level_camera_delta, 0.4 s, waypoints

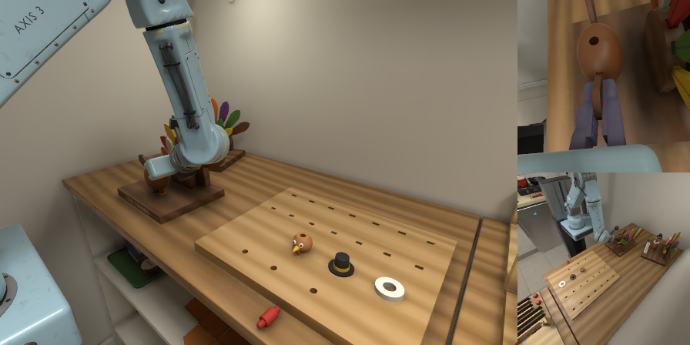R -235 261 660, -64 53 56, 67 2 74, 6. Base. Camera 363, -1 38 93, 100 1 0

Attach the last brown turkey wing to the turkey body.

R498501501500500500494 B500500500
